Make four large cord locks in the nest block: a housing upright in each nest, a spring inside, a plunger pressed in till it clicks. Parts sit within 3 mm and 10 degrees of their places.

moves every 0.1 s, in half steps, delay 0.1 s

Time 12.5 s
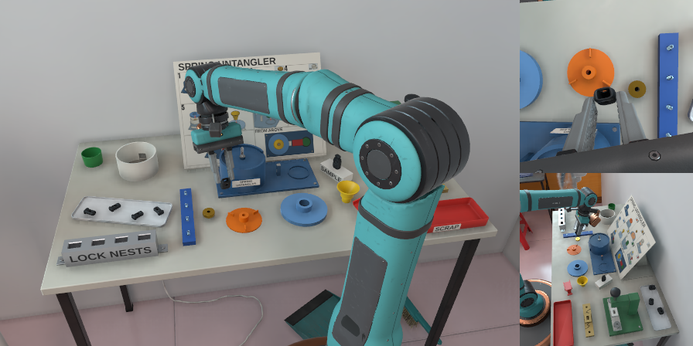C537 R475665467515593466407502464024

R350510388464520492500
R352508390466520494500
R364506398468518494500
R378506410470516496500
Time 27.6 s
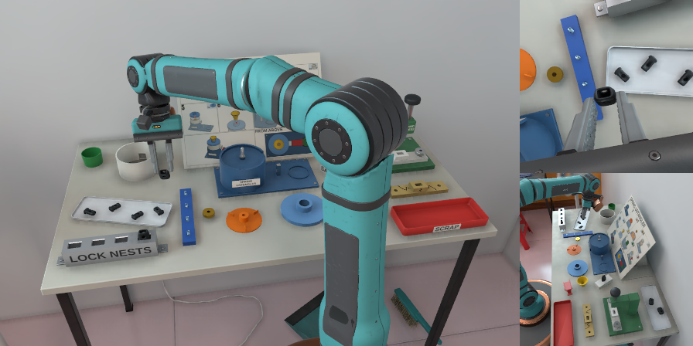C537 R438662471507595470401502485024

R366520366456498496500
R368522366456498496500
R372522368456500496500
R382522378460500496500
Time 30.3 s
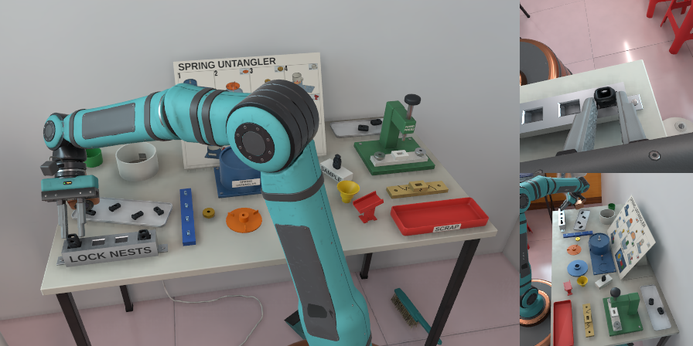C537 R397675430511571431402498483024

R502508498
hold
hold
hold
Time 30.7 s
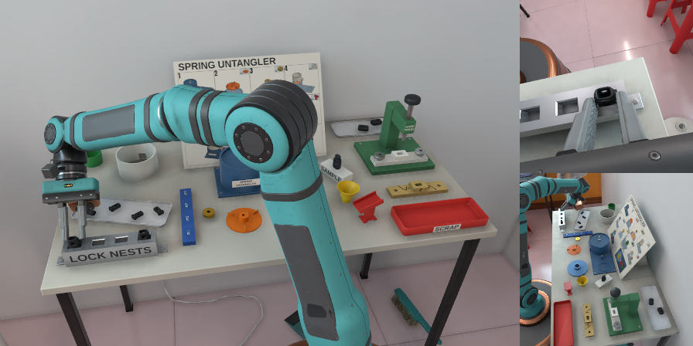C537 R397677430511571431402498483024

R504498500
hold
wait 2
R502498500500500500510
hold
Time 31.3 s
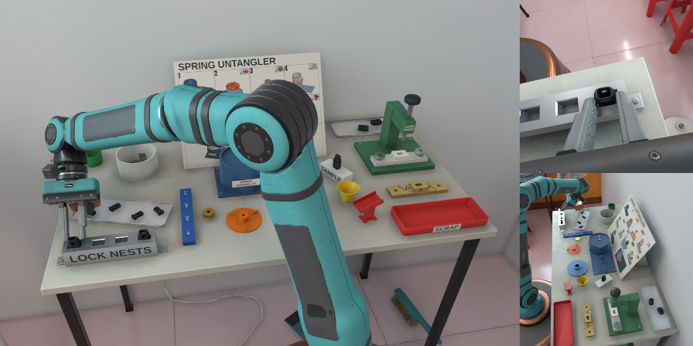C537 R397677430511571431402498483024

hold
hold
R502496498
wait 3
R500484508500500500508
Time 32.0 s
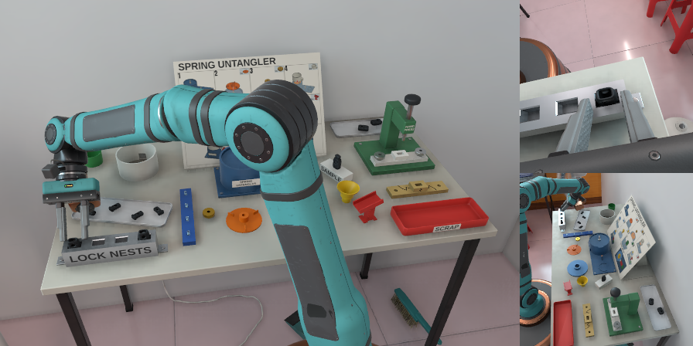C537 R397677430511571430402498483034

R500472520
R506458532502498502500
R518452542504496502500
R548450556510490504500
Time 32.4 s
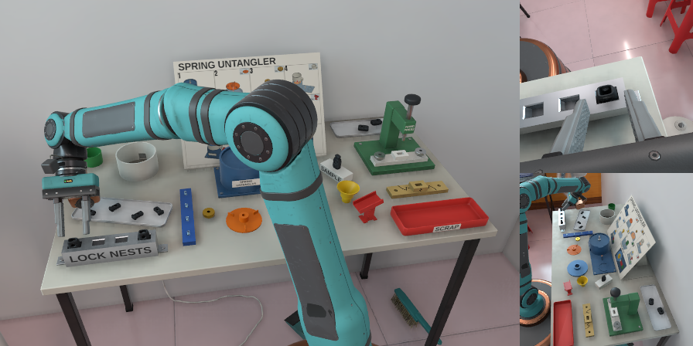C537 R397674433511571431402498483042

R580454568514484506500
R616462578520478510500
R642470584524474512500
R660476586528472514500
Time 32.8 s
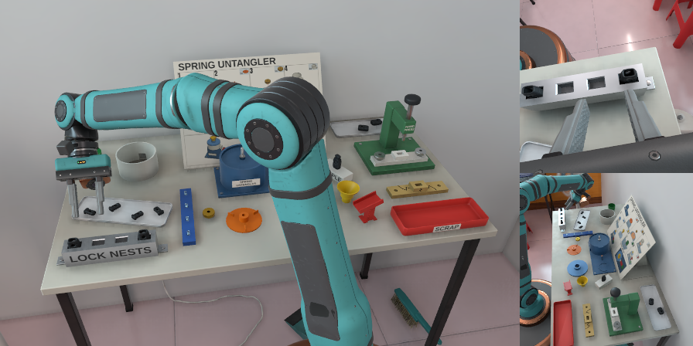C537 R408667444513577437403496475042

R668482586530470516500
R670486584530468518500
R672488584528468520500
R672488582528466520500
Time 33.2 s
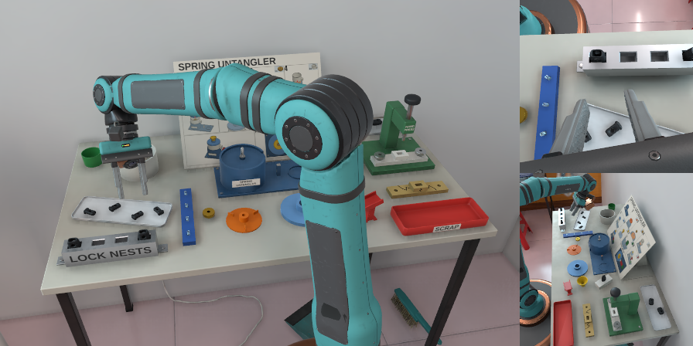C537 R430665455514585449408493462042

R672490584526466522500
R672490584526466522500
R670492586526466524500
R668492588524466524500
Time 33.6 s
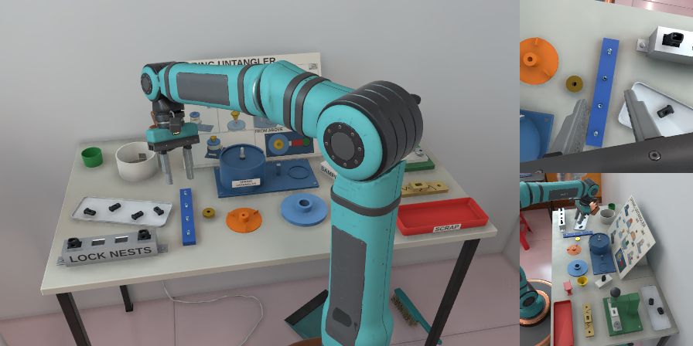C537 R455663468511592463417489446042

R664494590524466526500
R656496600522464528500
R650498610522464530500
R640500622522462532500
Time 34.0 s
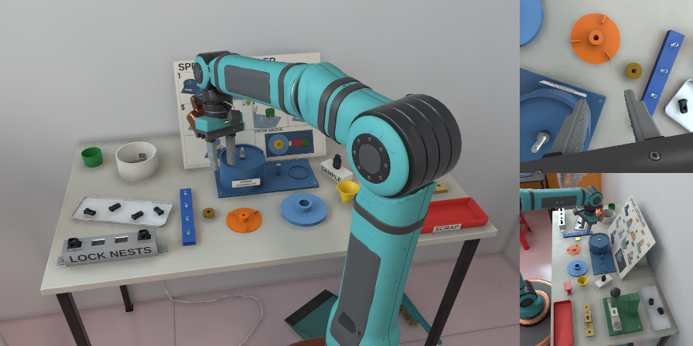C537 R479662481503597475429485431042

R630502632520462534500
R622504640518460534500
R618508642516460536500
R620506638514458538500
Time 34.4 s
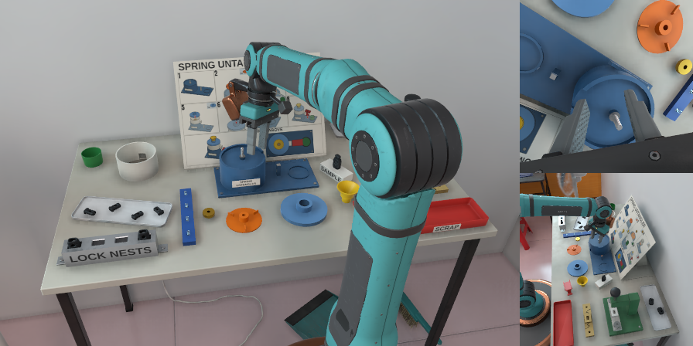C537 R499662500490598484447481417042

R626502630512458538500
R640488612506460536500
R652476592502464532500
R660464574498470528500
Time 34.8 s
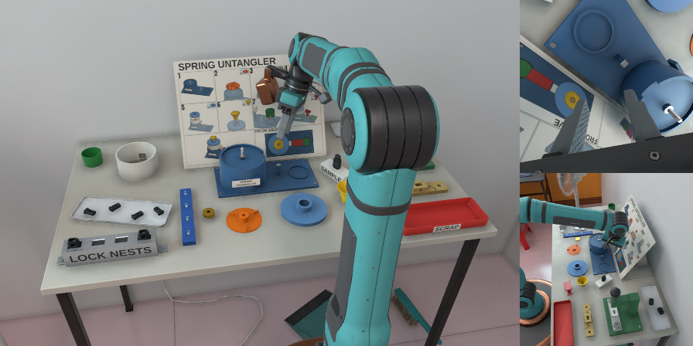C537 R520663522472595485473477407042

R664460564498476526500
R662460564504480528500
R656468574512484534500
R642484594516490534500
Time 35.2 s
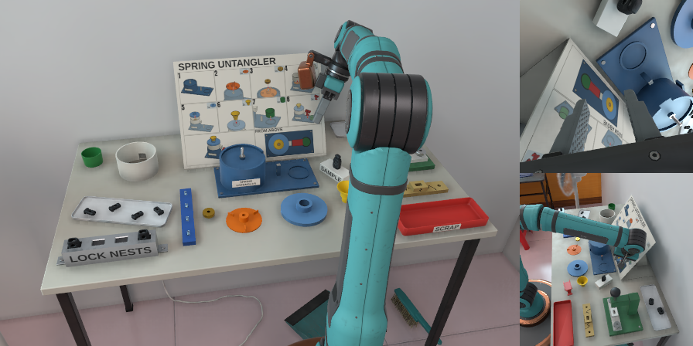C537 R541658532462590481487474404042

R624506616520496532500
R602532634518502524500
R588552644518506520500
R584572638518510518500
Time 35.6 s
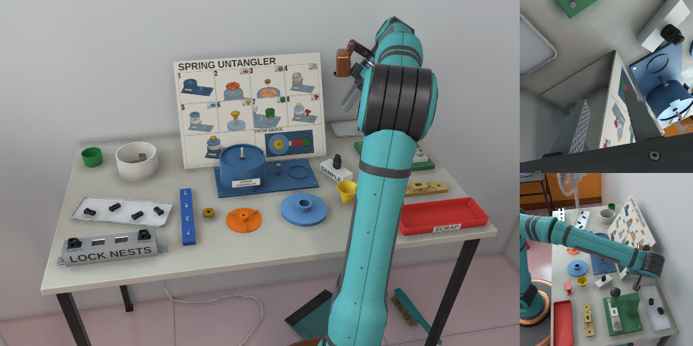C537 R561657548448584486495481402042

R592586624520514518500
R608592600522518524500
R620586576524516528500
R620568556522504530500
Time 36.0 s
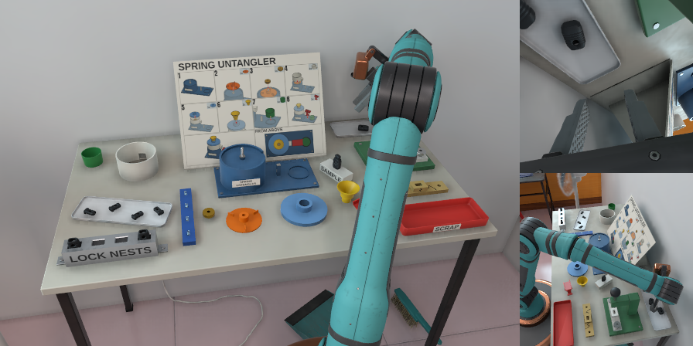C537 R575669568439579497491490401042

R610548542518492528500
R586530530512484522500
R562518520508482516500
R536508510504486510500
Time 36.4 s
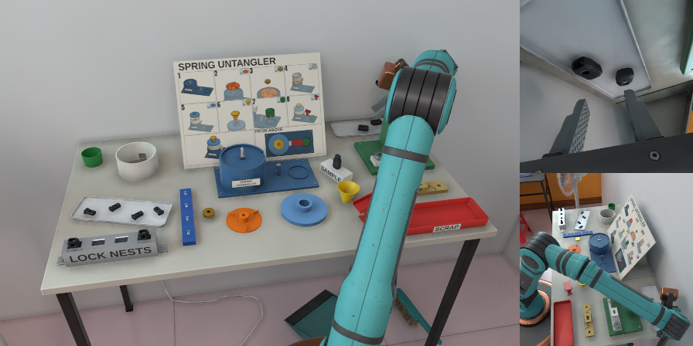C537 R593679576427568504494499400042

R520502504
hold
hold
hold
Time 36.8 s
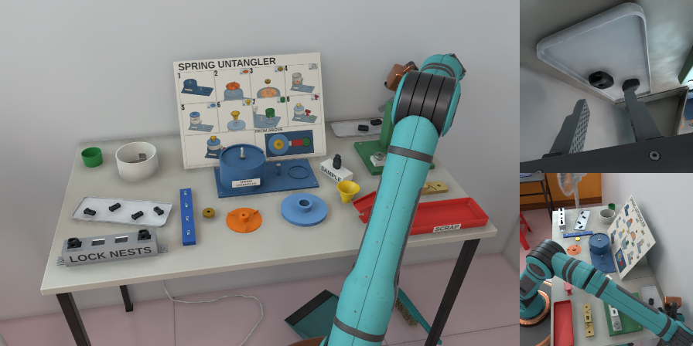C537 R597680577424565501498500400042

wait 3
R496496496
R494496496
hold
hold
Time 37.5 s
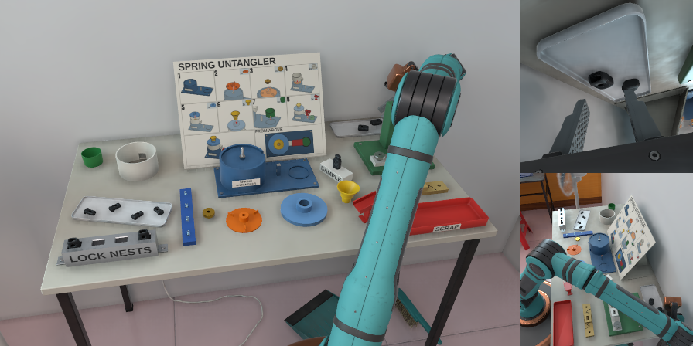C537 R597680577424565501498499400042

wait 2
R496504498
R494514498
R492522500
R492526500
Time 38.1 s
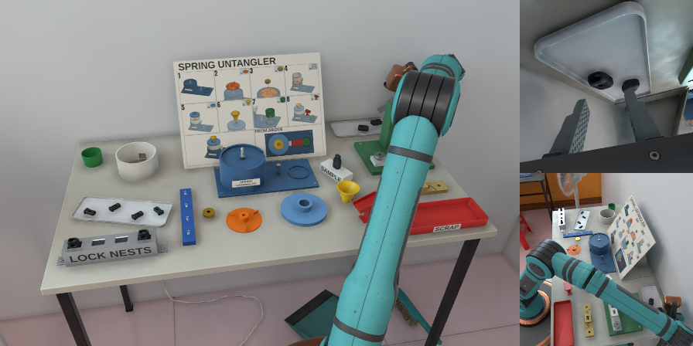C537 R596681577424565501498499400042

R494524500
R496518498
R498510498
R498504498502498500500
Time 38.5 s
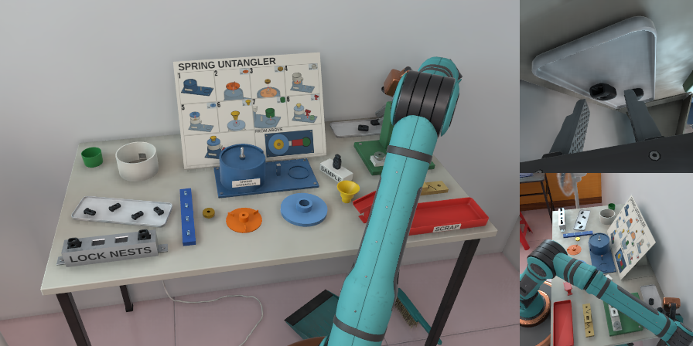C537 R595685577424565501498499400042

hold
hold
hold
hold
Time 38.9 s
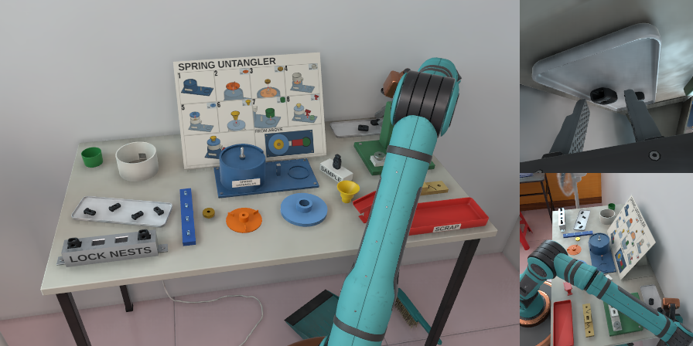C537 R595685577424565501499500400042

R500496496500500500495
hold
R500496498500500500495
R498496498500500500495
R498496498500500500495
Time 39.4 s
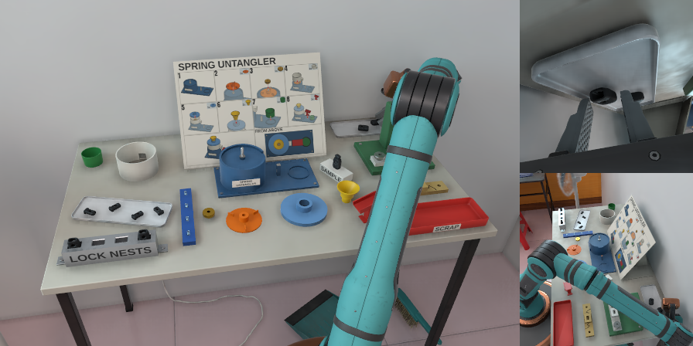C537 R595685577424565501499500400032

R498498498500500500495
R500498498500500500495
R500498498500500500495
R500498498500500500495
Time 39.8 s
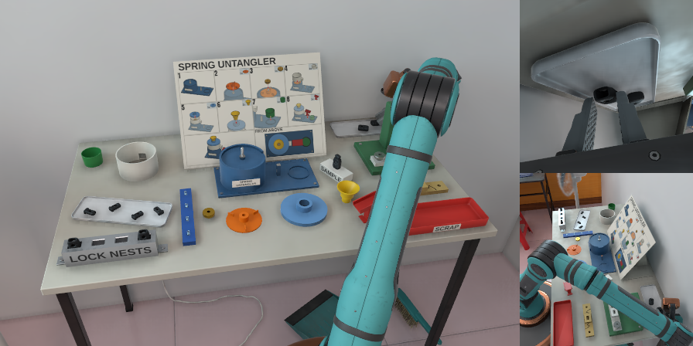C537 R595685577424565500499500400024

hold
R498498498500500498495
hold
R498498498500500498504
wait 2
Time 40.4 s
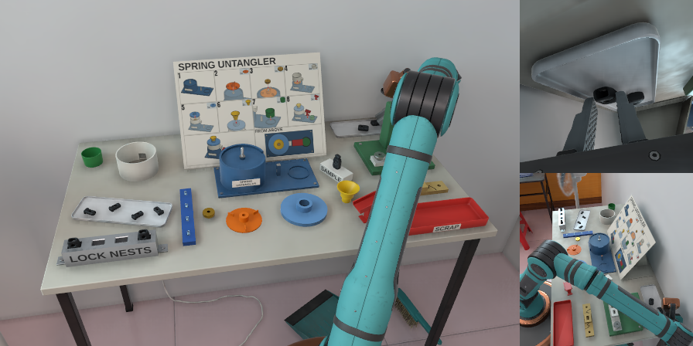C537 R595685577425566500499500400023

R500482498
R498464498
R494446494502502500500
R486434490502504498500
R466424482502510494500
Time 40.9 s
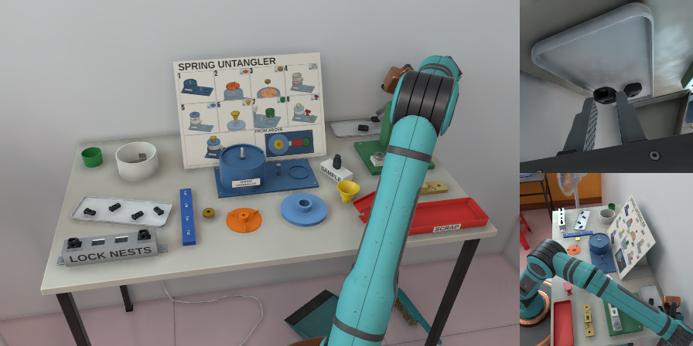C537 R595680577425566501499500400023

R440416474500516490500
R410410470498528482500
R388406464498538476500
R378406452498548470500
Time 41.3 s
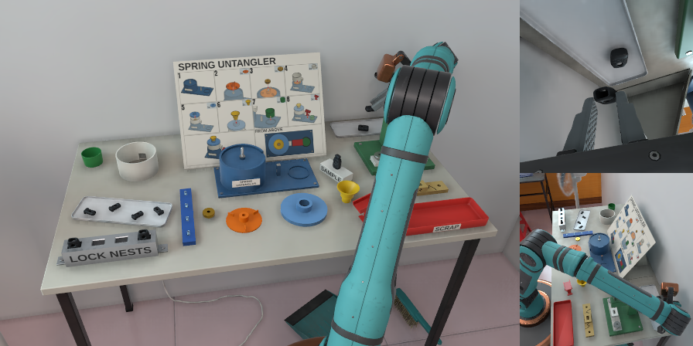C537 R586669574429570507490500401023

R382408434496554466500
R396410410494556464500
R408414390490552460500
R414428374486548456500
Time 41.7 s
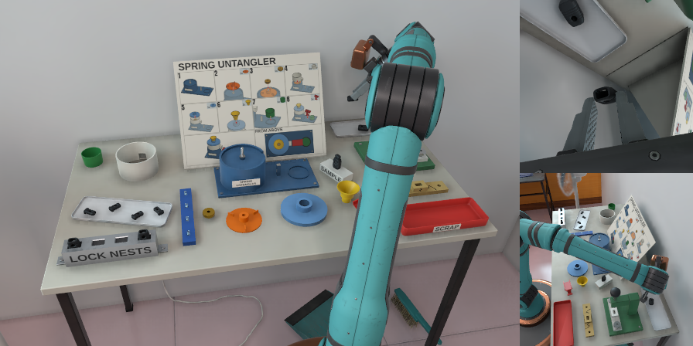C537 R567654562449583523460501408023

R410448368482544452500
R396478376482542454500
R380504388484542458500
R368526404490540466500
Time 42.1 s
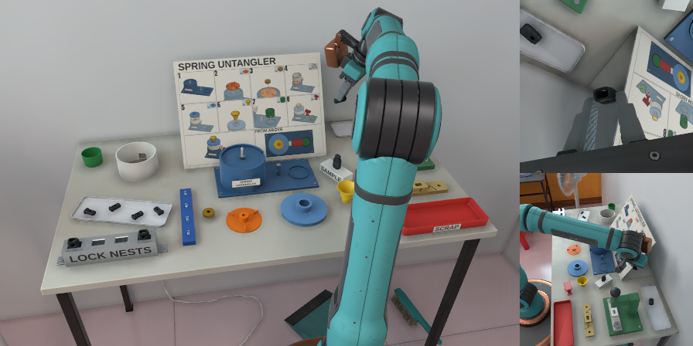C537 R552649544476594523441505419023

R360538414492538470500
R360540410488536470500
R362536398480534466500
R370528384470534462500
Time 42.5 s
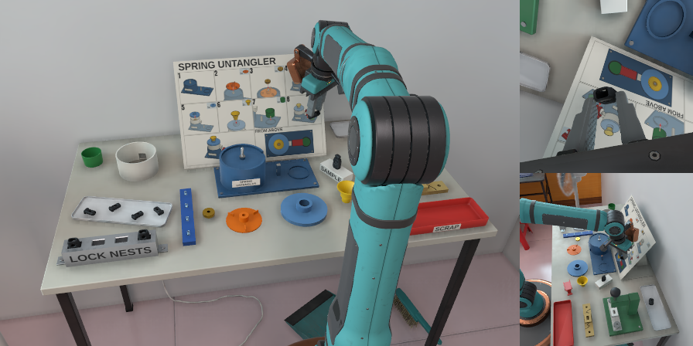C537 R531655530497598520428512431023

R376518372462536460500
R380510364456536458500
R382504358450536458500
R384500354446534460500
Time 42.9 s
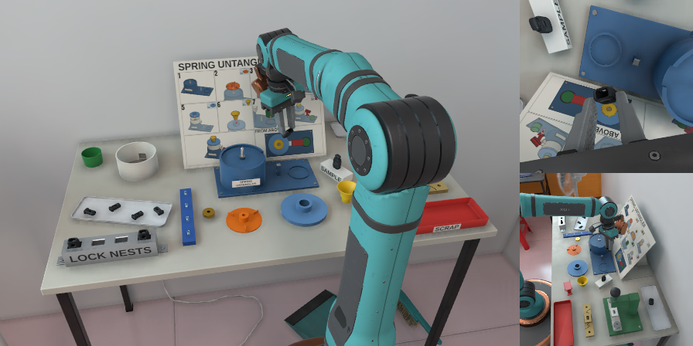C537 R513658511520598498420515443023

R382498354444534462500
R378500358448532468500
R370504366452530474500
R362514378462528482500
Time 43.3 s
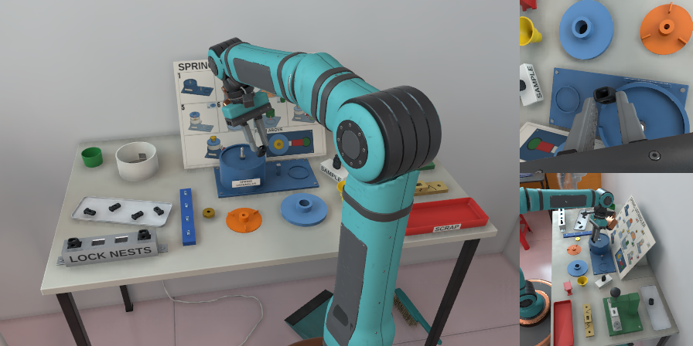C537 R494659490534589470414517452023

R354520390472526488500
R348522396482526494500
R346516398488526496500
R344510398492526498500
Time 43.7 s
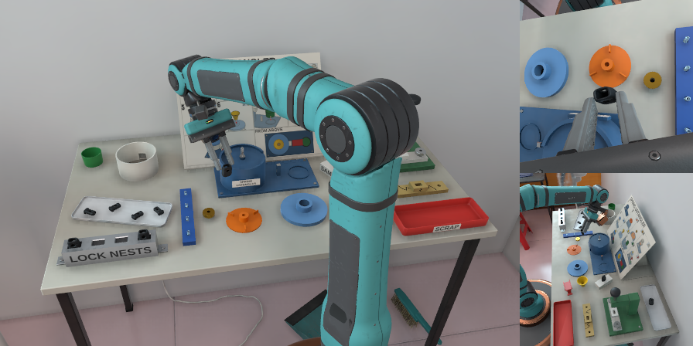C537 R472662474535583456409518462023

R344506396492524498500
R344502396492524498500
R346500396490524498500
R348500394486522498500
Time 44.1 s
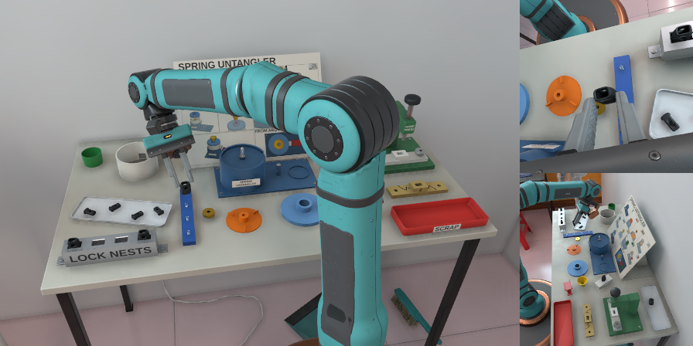C537 R449663459531580449406519472023

R354504392484520496500
R370516394484518496500
R390528402486516496500
R420536418490512498500
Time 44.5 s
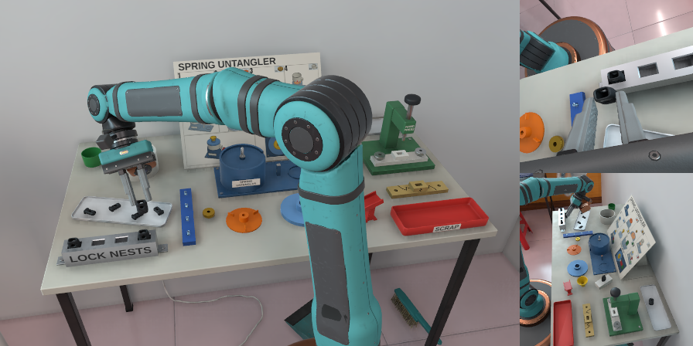C537 R429665443529576442404521480023

R446536438
R470526462496506500500
hold
hold
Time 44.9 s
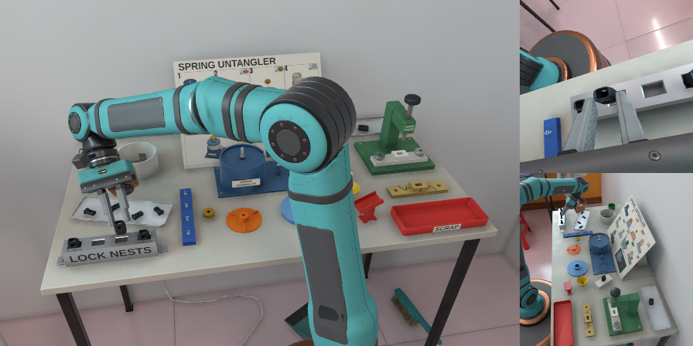C537 R422670435528574439404521482023

hold
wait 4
R504498500
hold
hold
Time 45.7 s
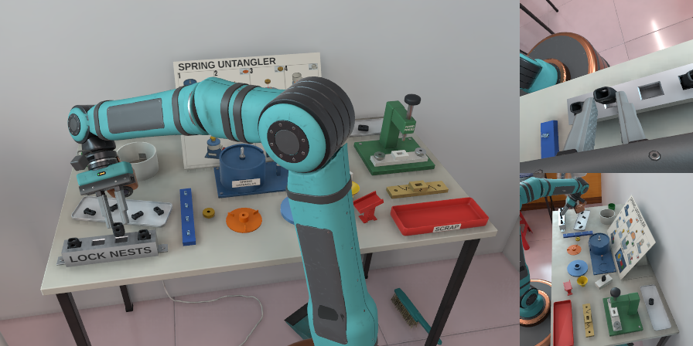C537 R422670435527574438404521483023

R504504498
R504512498500500502500
R504516498
R504518500
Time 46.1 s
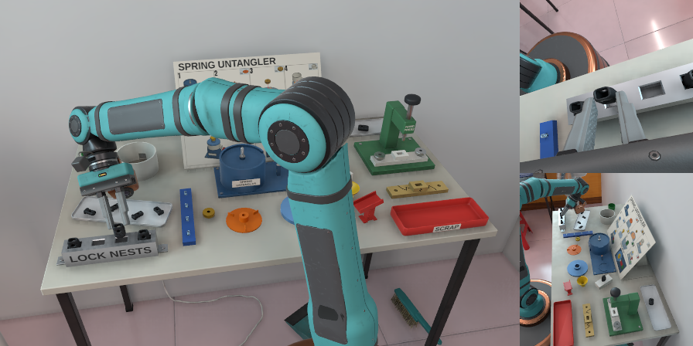C537 R422671435527574438404521483023

R502516500
R502514500
R502512498
R502510498
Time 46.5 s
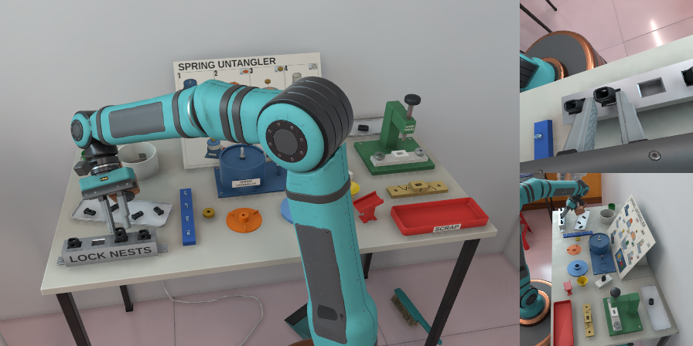C537 R422675435526574438404520483023

hold
hold
hold
hold
R502498500500500500510
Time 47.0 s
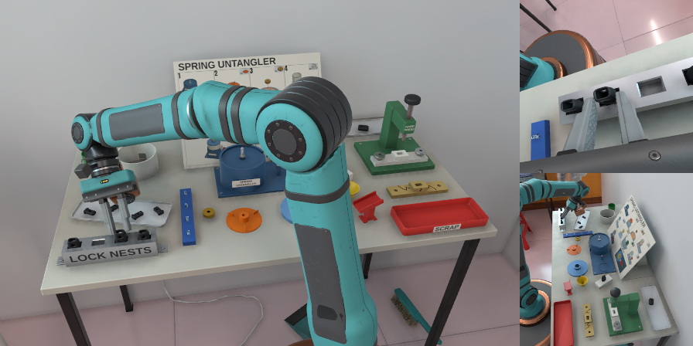C537 R422676435526574438404520483023

R502498500500500500508
hold
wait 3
R506496498
R508496496
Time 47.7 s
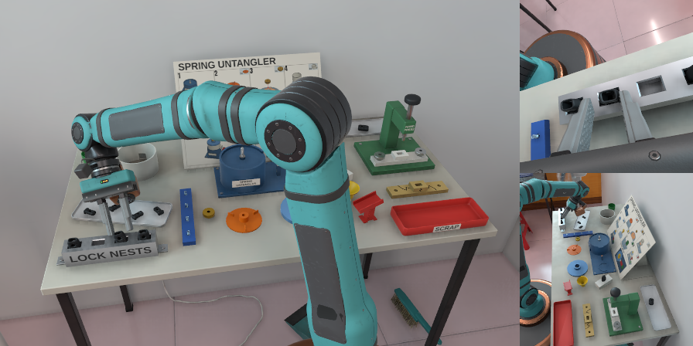C537 R422676435527574438404520483031

R510496494
R510496494
hold
R506498498
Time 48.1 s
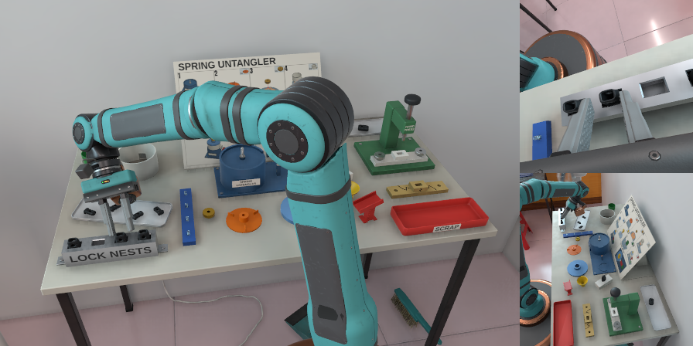C537 R423676434527574438404520483031

hold
hold
hold
R496486506
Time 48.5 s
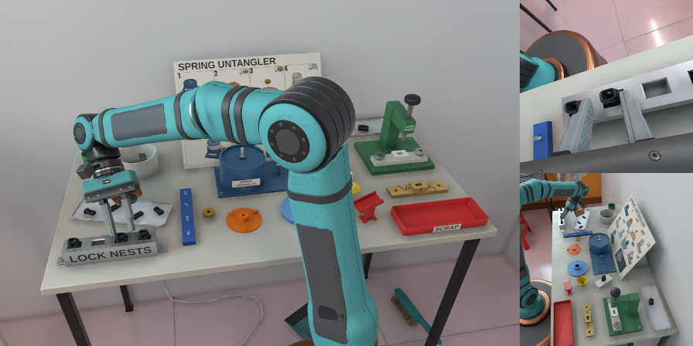C537 R423676434526574438404520483031

R490474514
R488460526502502500500
R494452534502504500500
R518448546506512500500
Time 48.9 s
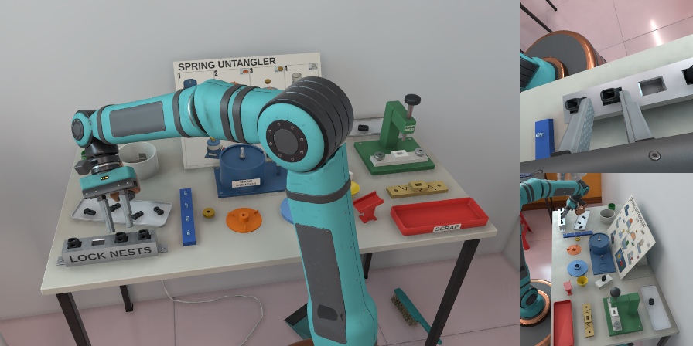C537 R422673436526574438404520483031

R548448558510522502500
R586452570514532502500
R616456576518540502500
R636462580520544500500
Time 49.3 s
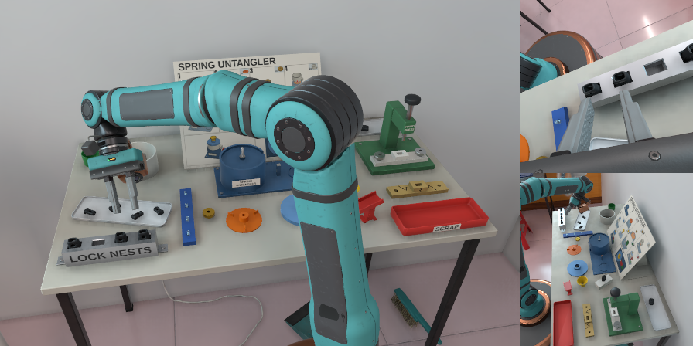C537 R429665446519577439402520495031

R648468580522546498500
R654472580522548496500
R656476580522548496500
R658480582522546494500
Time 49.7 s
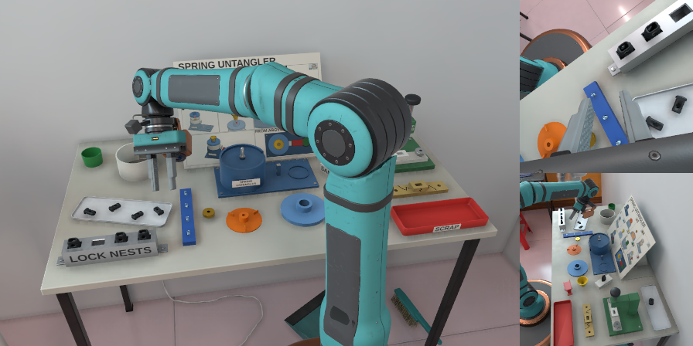C537 R447661456507583444404520518031

R656484586520544494500
R654492592518542494500
R648500600516540494500
R642510608512536496500
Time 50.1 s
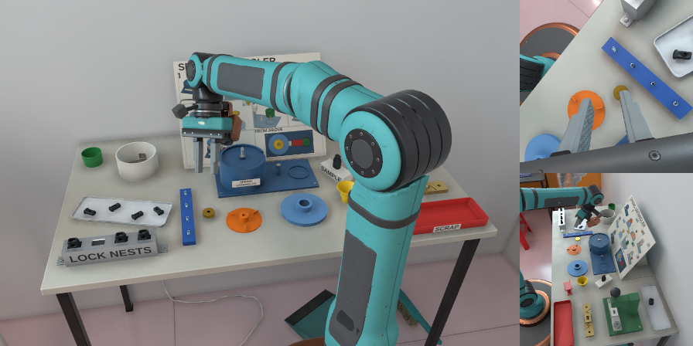C537 R473658471495588453413519545031

R638516616508534496500
R634520620506532498500
R630518626506530498500
R628512628506530500500
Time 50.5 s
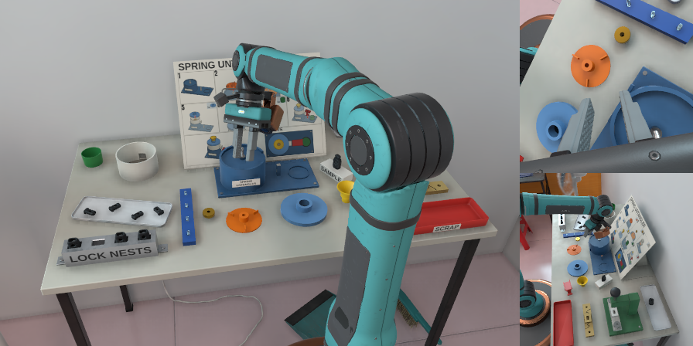C537 R493660488488590458423518561031

R626504630508530500500
R628498628510534500500
R630492626512538498500
R634486622514542496500
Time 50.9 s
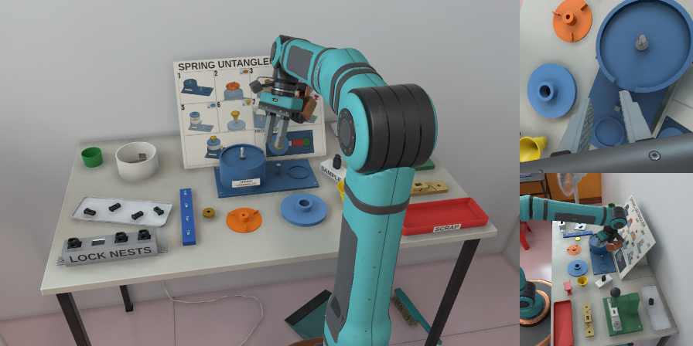C537 R512661508481591464434515573031

R638478616518546492500
R642472612518546492500
R646468608520546492500
R648466604518542492500
